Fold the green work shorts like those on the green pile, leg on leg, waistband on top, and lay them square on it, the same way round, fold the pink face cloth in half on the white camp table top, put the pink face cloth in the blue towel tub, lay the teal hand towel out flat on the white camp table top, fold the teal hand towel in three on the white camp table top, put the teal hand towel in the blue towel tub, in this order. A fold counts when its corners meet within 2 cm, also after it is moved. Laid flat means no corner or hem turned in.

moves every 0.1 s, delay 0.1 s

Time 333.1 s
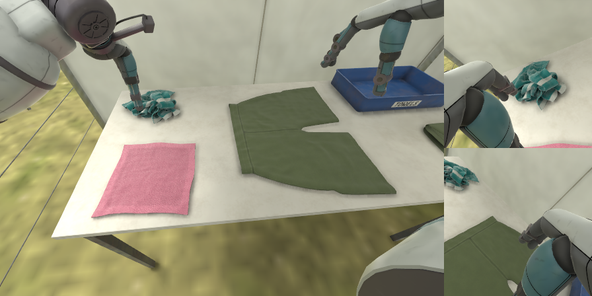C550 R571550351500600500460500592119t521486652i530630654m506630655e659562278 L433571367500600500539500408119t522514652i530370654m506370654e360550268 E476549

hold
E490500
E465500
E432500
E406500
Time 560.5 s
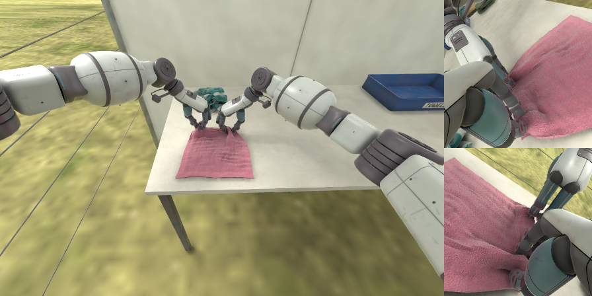C547 R505630406498600500400498504011t523548649i530578652m506581653e594577316 L471622405500600507400499504000t522449651i529429654m506435651e383541317 E500546

Rt499492502i500503501 Lt502481493
Rt499493502i500503501
Rm500501501 Lm501502499
Rt500494502i500502501
R501505500t500493502m500500501
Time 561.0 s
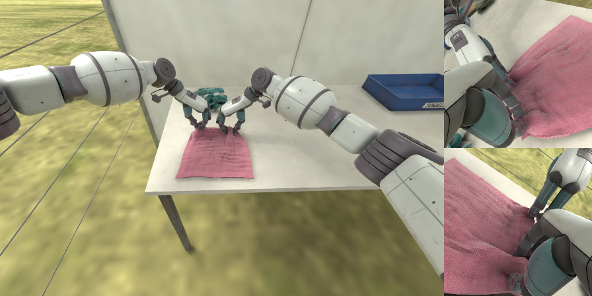C546 R505630406498600500400498504018t522543651i530581654m506582654e593577316 L470622405500600507400499504000t522449651i529428654m506435652e383541317 E500546

R500505500t500494502i500502501m500501501
R500504500t500500501i500499500m500499500 Lm500503499
Rt501505499i500495499m500498499
R501505500t501511497i500492498m500496499
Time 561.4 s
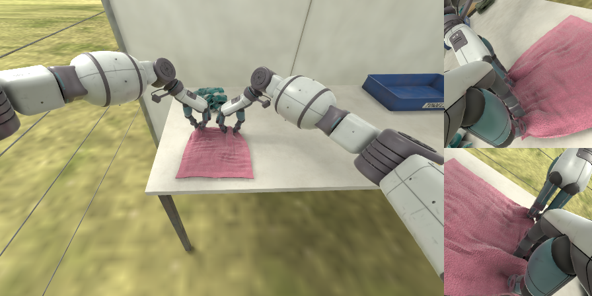C546 R505629406498600500400498504020t522541652i530581654m506581654e593577316 L470622405500600507400499504000t522449651i529428654m506435652e383541317 E500546

Rt501513496i500491497m500495498 Li500517494
R500504500t501514495i499491497m500494498
R500503500t501512496i499491497m500495499
R500503500 Lm500503499
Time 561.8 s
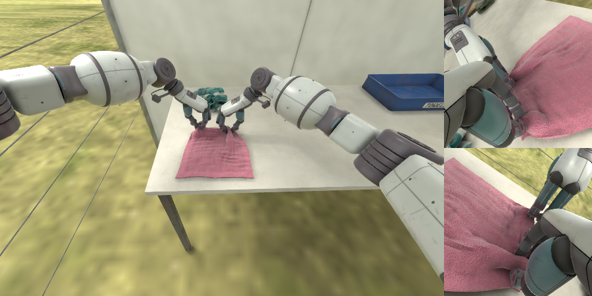C547 R505630406498600500400498504005t522551649i530575652m506577652e593577316 L471622405500600507400499504000t522449652i529428655m506435652e383541317 E500546

R500503500t502511497i500491498 Lt502481492
R500504500t502511496i500490497m500496499
Rt502512496 Li500518493
Ri500489497m500495499
R500504500
Rt502513495
R500504500i500488497m500495499
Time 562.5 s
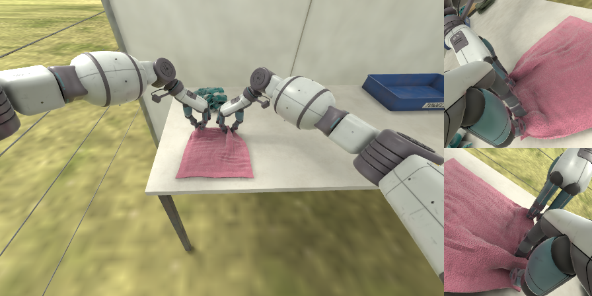C546 R504630406498600500400498504003t522551650i530574653m506574653e593577316 L470622405500600507400499504000t522448651i530428655m506437651e383541317 E500546

R500504500t501514495
R499504500
Rt501516495i499488496m501495499
Rm501495498
Rt502516494
Rt502517494i500486496m500494498
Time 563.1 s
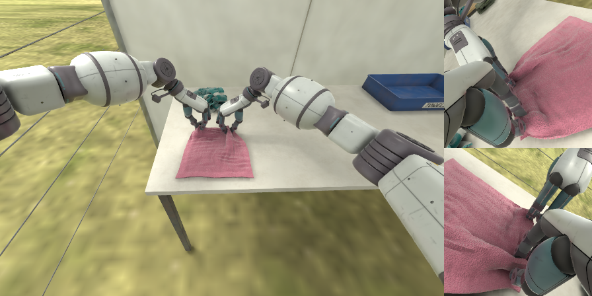C546 R504630406498600500400498504002t522551651i530574654m506573653e593577316 L470622405500600507400499504000t522448651i530428655m506437651e383541317 E500546

Ri500486495
hold
Ri499486495m500493498
Rt501518493
hold
Ri500485495
Rt502518493
R501504500
R501501500
R501499499501501499500m501493497
R501496498503501499500 L500500500501500500500
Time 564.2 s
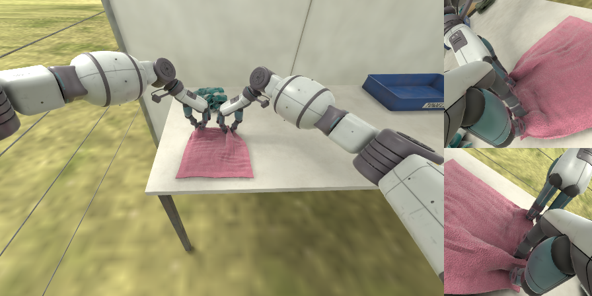C547 R504629406498600501400498504001t523551651i530574654m506572654e593577316 L471622405500600507400499504000t522448651i530428655m506437651e383541317 E500546

R501493498503500499500
R501491497503500499500
R500490496504500499500 L500499499501500500500
R500490495504500500500 L500499499502500500500
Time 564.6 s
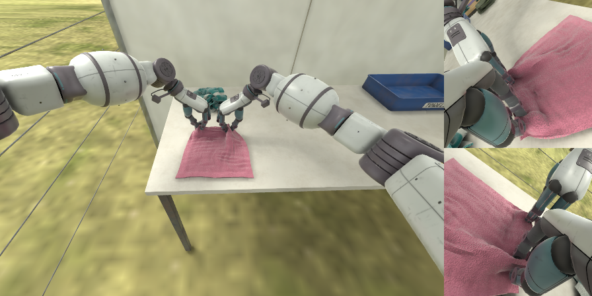C547 R504626405500600505400500505001t523551651i531574654m506571654e596576315 L471622405500600508400499504000t522448651i530428655m506437651e383541317 E500546

R501489494505500500500 L500498498503500500500
R501490492506500500500 L500497495505500501500
R500489489507500500500 L499495491507500501500
R500489486508500500500 L499491486508500500500
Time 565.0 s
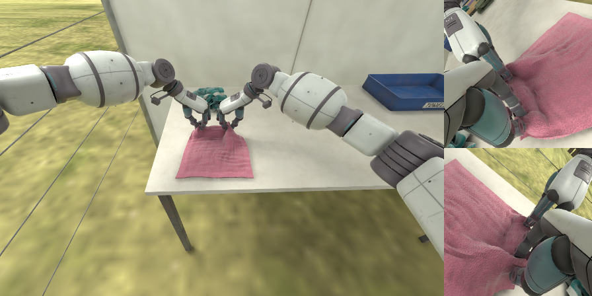C547 R504622402500599514400499504001t523551651i531574654m506571654e601575312 L470621404499599514400498504000t521448651i530428655m506437651e380540315 E500546

R499488483509500501500 L499488483509501500500
R500489482509500501500e522498487 L499487481509500500500e479484485
R500489482508500501500e521496488 L500488481508500500500e480483485
R500490482508500500500 L500488481508500500500
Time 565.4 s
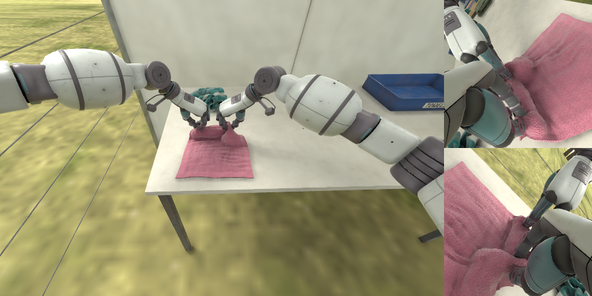C547 R504617396499596527400498505001t523551651i531574654m506571654e610575308 L470616397499596527400498503000t521448651i530428655m506437651e371535310 E500546

R500491482509500500500 L499490481509500501500
R500491483510499501500 L499490483510500501500
R500491483511499501500 L499490483511501500500t503482493
R500492484512500500500 L499492483511501500500e484486484
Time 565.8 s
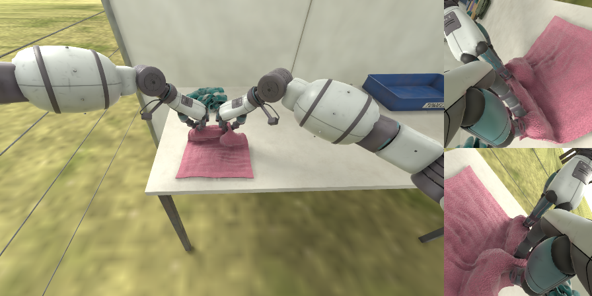C547 R504612389499592540400497504001t523551651i531574655m506571654e618575302 L470611390498591540400496503000t521448651i530428655m506437651e363528303 E500546

R500491484512500500500 L499492484511500500500
R499492484511500501500 L500492484511500501500m500501500
R500493485510500501500 L499493485510500501500
R500494486509500500500 L500494486510500501500
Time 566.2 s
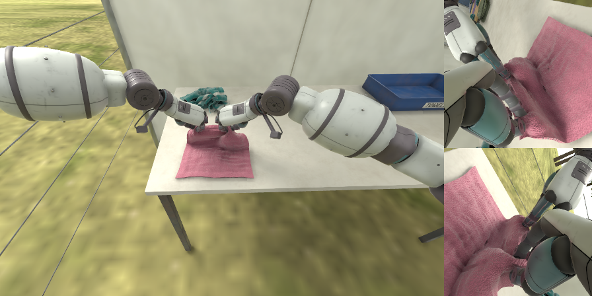C547 R504608383498584555400495503001t523551651i531574655m506571654e625576296 L469607384498583555400495503000t521447651i531428655m506438651e358523297 E500546

R500495487509500500500 L499494487509500500500e488503488
R499495488509500500500e505504492 L500495487508501500500e489506489
R500495489508500500500e508502490 L499495489508500500500e489510489
R500496489507500500500 L500496490507500501500
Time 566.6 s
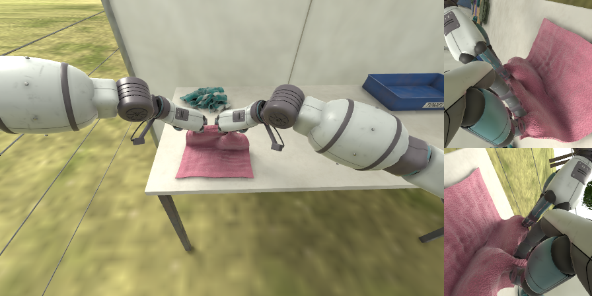C547 R503605377498575567400495503001t523551651i531574654m506571654e629578290 L469604378497574567400495502000t521447651i531428655m506438651e351525291 E500546

R500497491505500501500 L499497492506500501500
hold
R500500500501500500500 L500500499
hold
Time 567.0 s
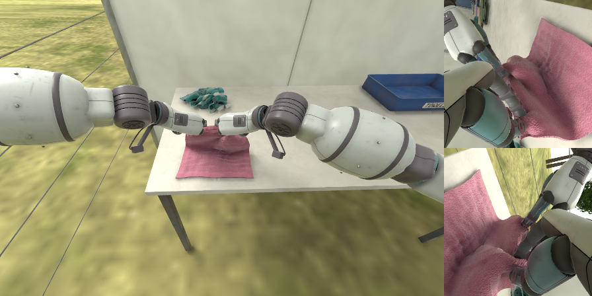C547 R503604375498571570400494503001t522551651i531574654m506571654e631579288 L469603377497571571400494502000t521447651i531428655m506438651e349528289 E500546

R500501500
hold
hold
hold
R500502497502500500500 L500502497502500500500
